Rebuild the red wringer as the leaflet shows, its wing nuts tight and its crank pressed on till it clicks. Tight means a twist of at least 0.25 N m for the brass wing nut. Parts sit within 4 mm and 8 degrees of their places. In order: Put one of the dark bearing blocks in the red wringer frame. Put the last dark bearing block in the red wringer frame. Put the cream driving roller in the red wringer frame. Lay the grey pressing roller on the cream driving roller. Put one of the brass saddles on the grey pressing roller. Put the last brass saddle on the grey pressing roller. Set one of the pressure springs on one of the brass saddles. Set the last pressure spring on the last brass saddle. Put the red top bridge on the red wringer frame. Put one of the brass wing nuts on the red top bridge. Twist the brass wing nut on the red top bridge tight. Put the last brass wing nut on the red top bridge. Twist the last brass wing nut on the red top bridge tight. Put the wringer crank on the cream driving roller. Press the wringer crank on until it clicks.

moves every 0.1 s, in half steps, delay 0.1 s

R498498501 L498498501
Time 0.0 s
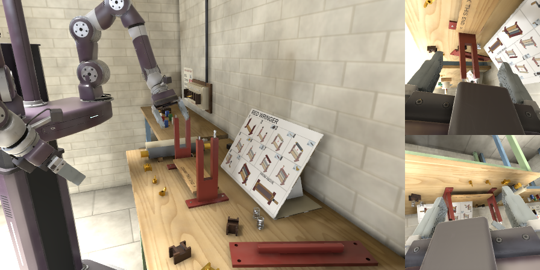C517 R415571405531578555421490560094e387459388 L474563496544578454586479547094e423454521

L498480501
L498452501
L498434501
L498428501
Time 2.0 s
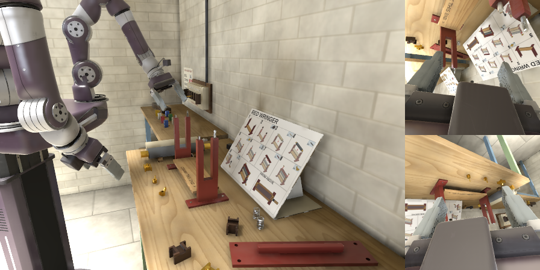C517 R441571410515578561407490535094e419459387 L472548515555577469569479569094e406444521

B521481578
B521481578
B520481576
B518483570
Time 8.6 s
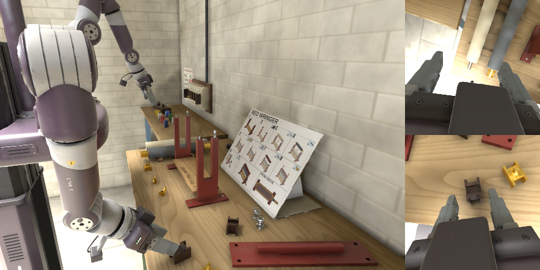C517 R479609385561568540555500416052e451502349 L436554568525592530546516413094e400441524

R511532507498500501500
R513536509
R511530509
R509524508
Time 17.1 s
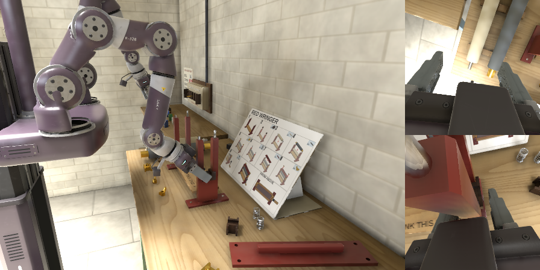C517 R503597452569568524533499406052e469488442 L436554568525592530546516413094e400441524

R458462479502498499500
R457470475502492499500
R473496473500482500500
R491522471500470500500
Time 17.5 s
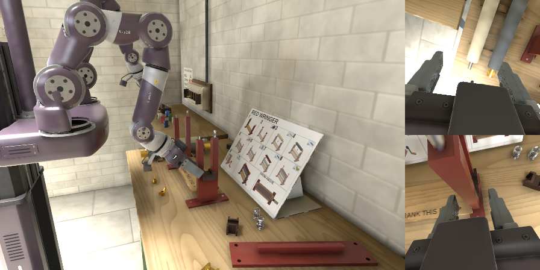C517 R495591448568568527537500407052e468484436 L436554568525592530546516413094e400441524

R500532473500464500500
R503528476502462499500
R504522480502462501500
R505518482502462501500
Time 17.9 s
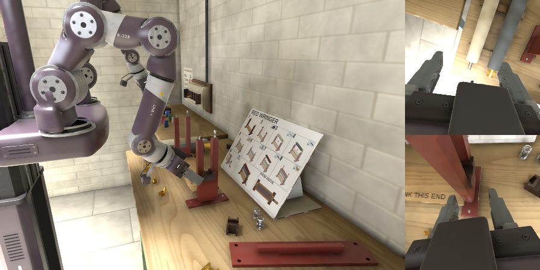C517 R495597443559568543560500420052e476491417 L437555568525592530546516413094e400441524

R505516482500462500500
R506514479500464500500
R508512479502464499500
R511510480502462499500
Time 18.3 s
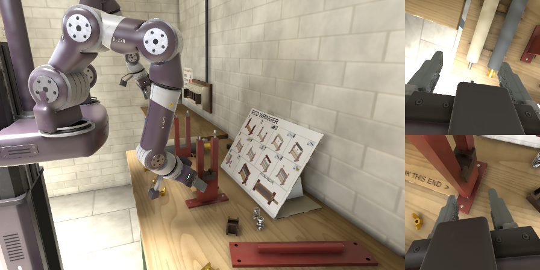C517 R497601439545568558579500439052e478493403 L436554568525592530546516413094e400441524

R512510478501462502500
R513508475501464502500
R519508471500464500500
R525508465500466500500
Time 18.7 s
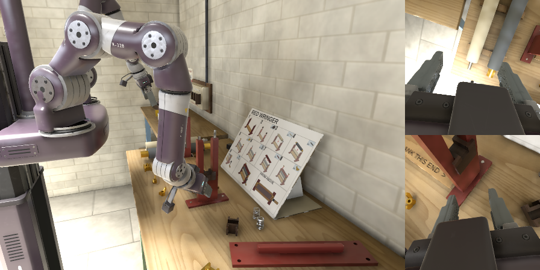C517 R500603434527568568593501462052e481495395 L436554568525592530546516413094e400441524

R538506447500474500500
R553506432500484500500
R555506427500492500500
R554506429
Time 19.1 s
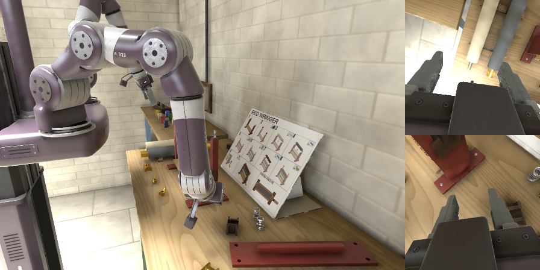C517 R510605421516568572598500478052e483500386 L436554568525592530546516413094e400441524

R546506438
R536508447
R526512463
R518514476
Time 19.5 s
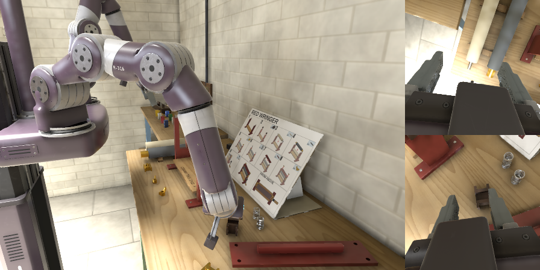C517 R519607408515568572598501479052e483507380 L436554568525592530546516413094e400441524

R510508491
hold
hold
hold
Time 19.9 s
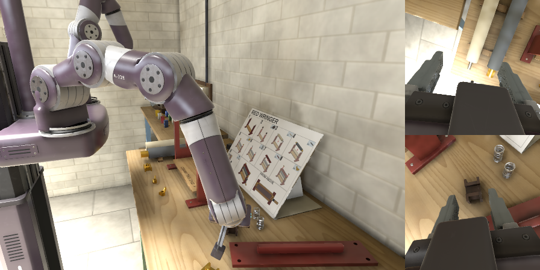C517 R521609406515568572598501479052e483509380 L437554568525592530546517413094e400441524

hold
hold
R499498502
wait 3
R498514507498500499500
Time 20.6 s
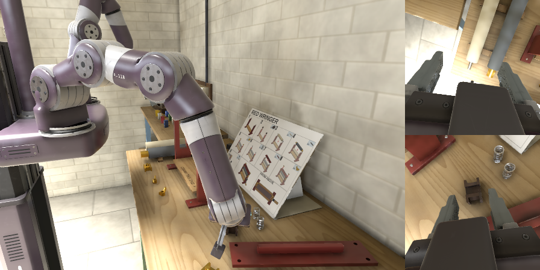C517 R521609407515568572598500479052e483508380 L436554568525592530546517413094e400441524

R500532513
R500536515
R500530515498500499500
R500524513
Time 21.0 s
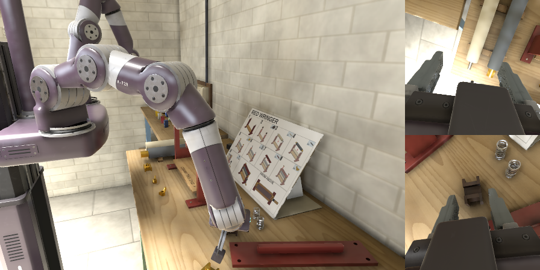C517 R521616409516569571598500479052e484514382 L437554568524592530546517413094e400441524

R499520511
R500514508
R500510506
R499504504
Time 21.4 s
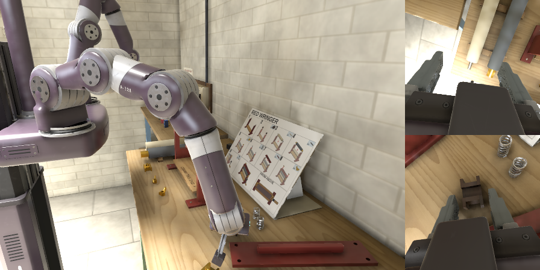C517 R522620411516569571598499479052e485517383 L436554568525592530546516413094e400441524

hold
hold
hold
R498498501500500500468
hold
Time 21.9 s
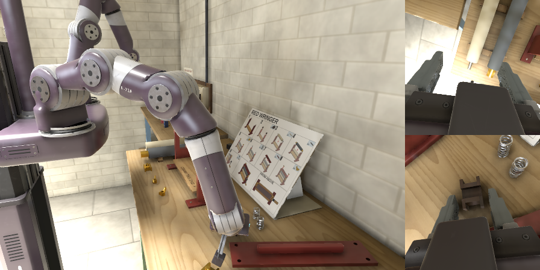C517 R522620412516569571598499479051e485518383 L436554568525592530546517413094e400441524

hold
hold
R498484501
R499464502499502498500
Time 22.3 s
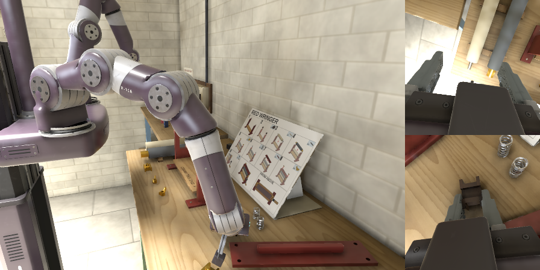C517 R522619412516569571598499479031e485517383 L437554568525592530546517413094e400441524

R503440510497508497500
R508420519496514495500
R513408529497518490500
R516402539498522488500
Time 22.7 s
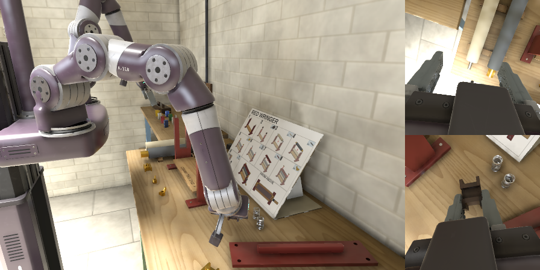C517 R524604415526570567595494470031e483500387 L436554568524592530546517413094e400441524

R516398547500526485500
R516402554500530485500
R513404559502530485500
R510408560504530484500
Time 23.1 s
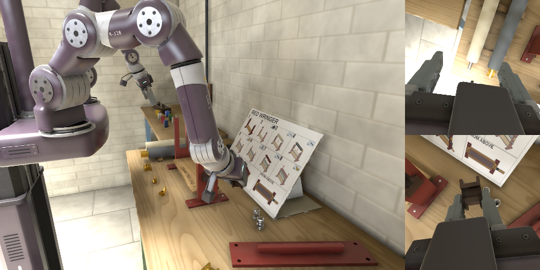C517 R528583426546567558585484450031e477480399 L436554568524592530546517413094e400441524

R507410565506530486500
R502414568507528488500
R497418572509524489500
R493422575512522490500
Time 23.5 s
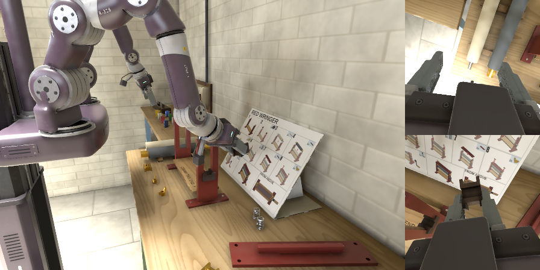C517 R528565441564559549571479433031e466466413 L436554568524592530546517413094e400441524

R491424580512518492500
R485426582513514496500
R480432585515510500500
R476436587515508502500
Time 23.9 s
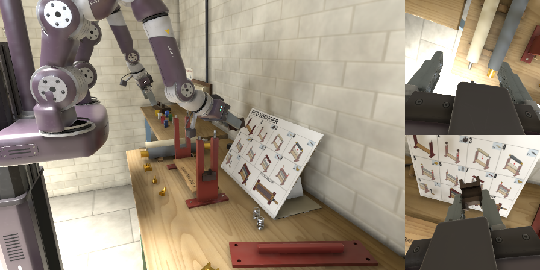C517 R527552456571553546563483424031e458459422 L436554568524592530546516413094e400441524

R471440590516506504500
R464446590514502506500
R461452591511502509500
R456458590510502512500
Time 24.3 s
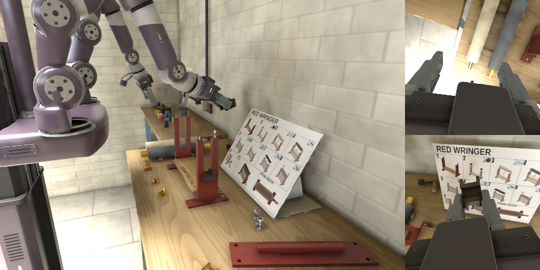C517 R519539478571551548559494420031e444452431 L436554568524592530546516413094e400441524

R452462590508504512500
R447470589504506513500
R443476588502508514500
R440484585500510515500
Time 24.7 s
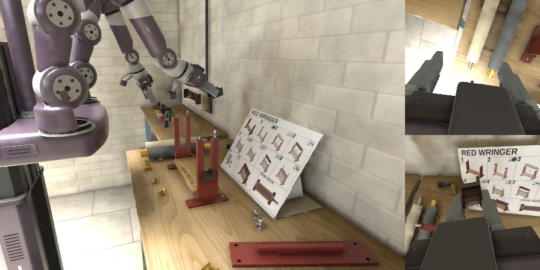C517 R509533498568556547555503417031e436449437 L436554568524592530546516413094e400441524

R435492582498512513500
R430502580495514512500
R424512573493516511500
R422522567492518509500
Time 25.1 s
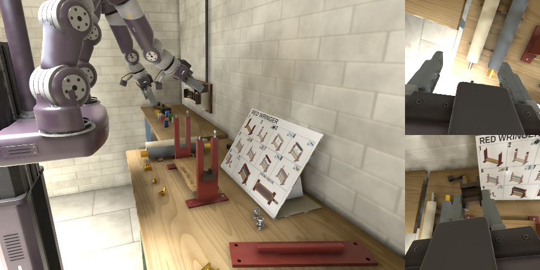C517 R495533515567563538546504411031e431448449 L436554569525592530546516413094e400441524

R423536557492518507500
R428546545493514504500
R439552533495510504500
R456554520497508503500
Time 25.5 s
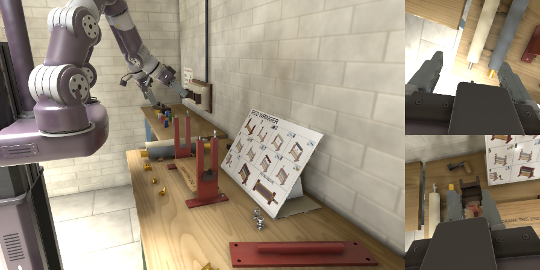C517 R480542527569568527536501407031e426455462 L436554569525592530546516413094e400441524

R473550508
R486540502500502500500
R495526497
R497510497
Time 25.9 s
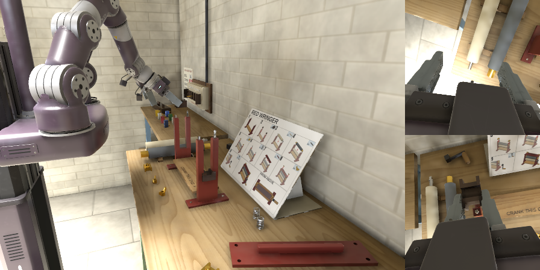C517 R476551528569568524533500406031e425460468 L436554569525592530546516413094e400441524

hold
R499498496
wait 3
R498498494
hold
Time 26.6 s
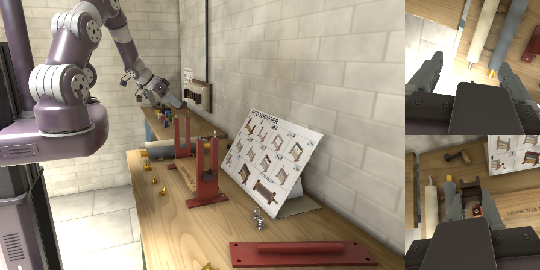C517 R476551528569568524534500406031e425460468 L436554569525592530546516413094e400441524

hold
hold
R504514499
R507530502
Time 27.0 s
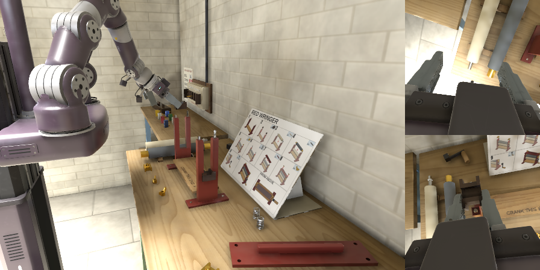C517 R476552528569568524533500406031e425461469 L436554568525592530546516413094e400441524

R505536503500500500500
R500530500
R497524497
R497522497
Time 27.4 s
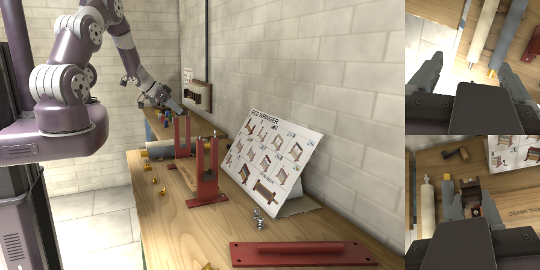C517 R477560528569569524533500406031e426465472 L436554569525592530546516413094e400441524

R499520496
R499520496
R499526498
R499534498
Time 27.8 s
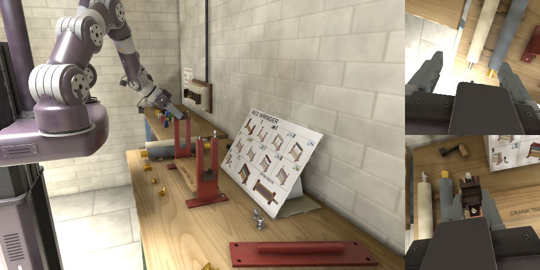C517 R477565528569569524533500406031e427469475 L436554569525592530546516413094e400441524

R499546498
R499556498
R499562498
R499566498
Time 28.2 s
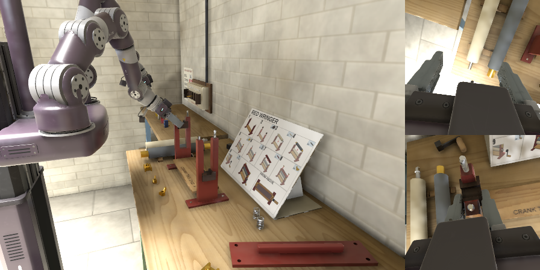C517 R477577528569569524533500406031e428478480 L436554569525592530546516413094e400441524

R499566498
R499564498
R499554498
R501546496
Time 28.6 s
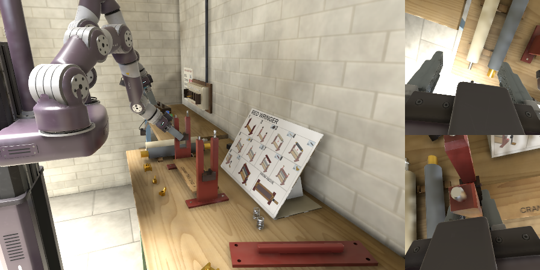C517 R477591528569569524533500406031e429489485 L436554569525592530546516413094e400441524

R501532498
R499522498
R499516498
R499512498
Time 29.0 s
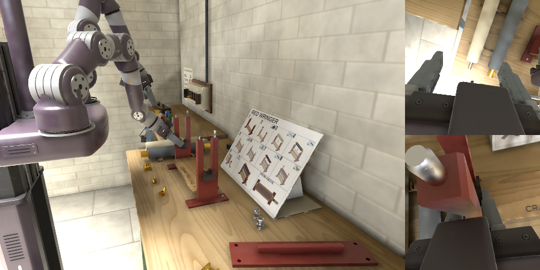C517 R477596528569569524533500406031e429494486 L436554569525592530546516413094e400441524

hold
hold
hold
R499498498500500500521
hold
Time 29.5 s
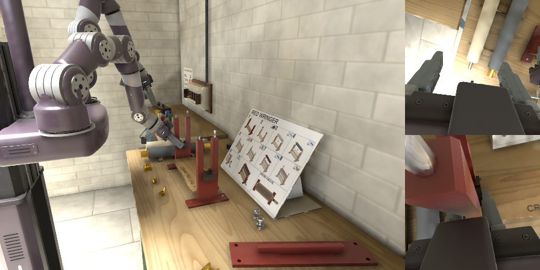C517 R477597528568569524533500406031e429494486 L436554569525592530546516413094e400441524

hold
hold
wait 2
R484482490 L510514499499502498478
R466464483 L521532502498506492500
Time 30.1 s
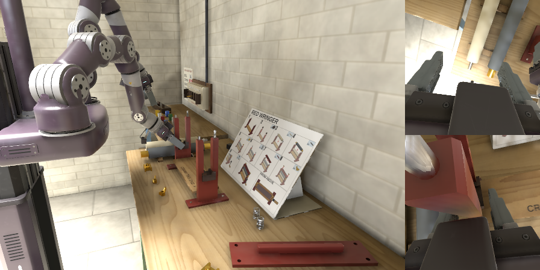C517 R477597528568569524533500406052e429494486 L436554569525592530546516413094e400441524

R447450478 L533548505494510487500
R439446470500498500500 L537558504490516482500
R451458442499496502500 L543570504492520480500
R473476412497492503500 L545578503494520481500
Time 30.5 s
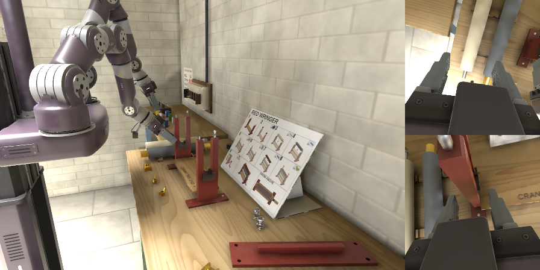C517 R467588524568569525534500406052e423484483 L443564570534591524540509409072e407447535

R505482398497490505500 L543580506505516490500
R525478394498488507500 L540582509517508501500
R535472393496486507500e551450447 L537580512524502510500
R537470395496484507500 L531574512527496513500
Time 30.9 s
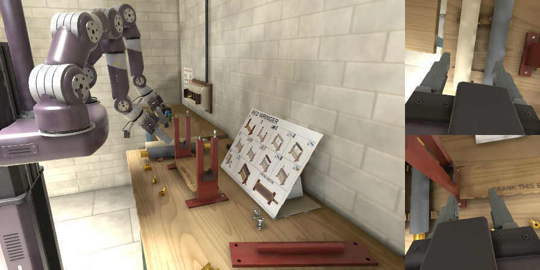C517 R467583502562572530543500410052e428471471 L453584572541588523530511405072e424467549

R537468401496484507500 L522562512522494512500
R535466400494484508500 L516552510517496509500
R535466400494484508500 L511540509510496505500
R535466400494484508500 L508530506507498502500
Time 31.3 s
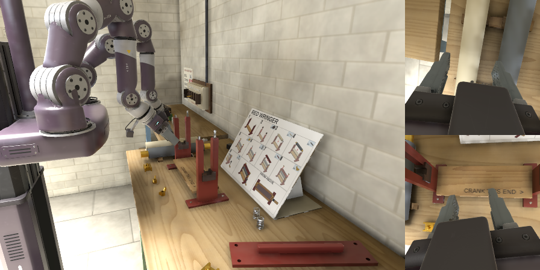C517 R474577484555576534553500415052e438464458 L458596575534587535531525408072e433477549

R535466400494484508500 L505516503
R536466397493484506500
R533468396495484506500
R531470397495486506500 L498496499
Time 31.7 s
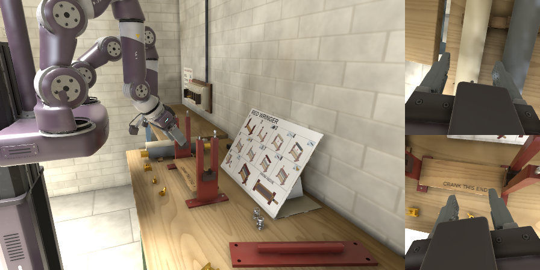C517 R482569460545581538564501424052e447453430 L459601576533587538531528409072e436481550

R531472395495490504500
R531476395494492502500
R528478391496494501500e481490429 Le487500483
R527480388e482494432 Le487500483
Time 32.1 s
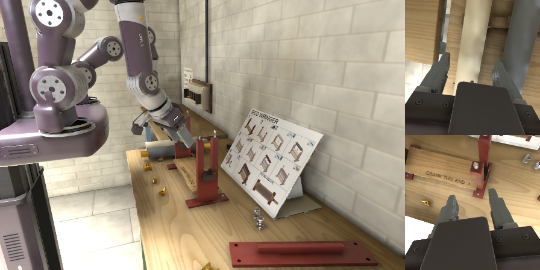C517 R488564438539583540571501429052e446448413 L459600576533587538531528409072e436481550

R522482387496500501500e496494439 Le487500483
R520486387
R520488387 Le487500483
R517488388 Le487500483
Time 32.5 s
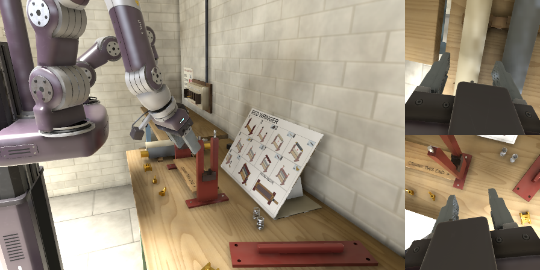C517 R493560415538584539571500430052e446448400 L459600576533587538531528409072e436481550

R513486396
R512486407 Le487500483
R510488424500500500500 Le487500483
R507490441 Le487500483
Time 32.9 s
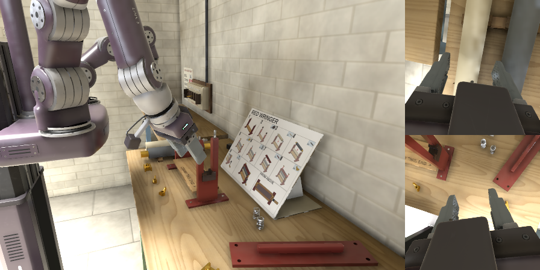C517 R495558394538584539571500430052e446449390 L459600576533586538531528409072e436481550

R504494465 Le487500483
Le487500483
Re502500499 Le474504476
R498496501
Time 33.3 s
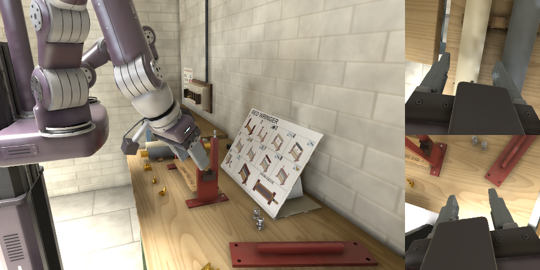C517 R496557388538584539571500430052e446449388 L459600576533587538531528409072e435482549

hold
hold
hold
hold
